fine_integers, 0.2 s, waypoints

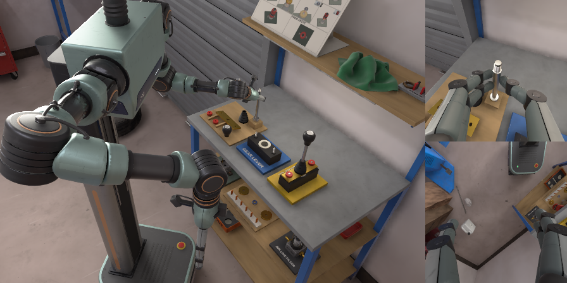R 394 -408 380, 0 0 -100, 0 100 0, 126, tips 0 -75 146, 12 74 147, -12 74 147. L 448 484 191, 35 73 -59, 90 -43 0, 8, tips 0 14 146, 12 -12 148, -12 -10 148. Base. Camera 495 -892 1152, -13 72 -68, 98 20 2
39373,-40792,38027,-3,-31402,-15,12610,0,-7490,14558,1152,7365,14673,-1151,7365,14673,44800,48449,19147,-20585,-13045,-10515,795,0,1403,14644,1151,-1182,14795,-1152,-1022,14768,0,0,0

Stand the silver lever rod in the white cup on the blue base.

39399,-40768,38026,-3,-31397,3,12610,0,-7487,14560,1152,7360,14675,-1152,7360,14675,44817,48471,19108,-20586,-13042,-10512,0,0,293,14140,1152,-269,14336,-1151,-382,14409,-8,16,-1
